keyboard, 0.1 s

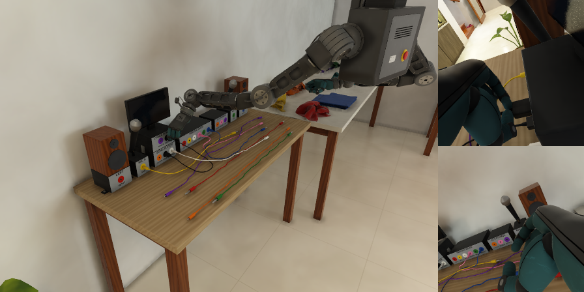R 492 480 1564, -74 44 -51, -62 -15 77, 9, tips 18 30 106, 18 64 108, 7 43 75, -10 40 66. L -226 613 1243, -24 97 -2, 36 11 93, 0, tips 14 -40 106, 18 -56 109, 7 -45 63, -10 -43 56. Base. Camera 726, 0 46 89, 100 1 0

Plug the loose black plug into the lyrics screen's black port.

-
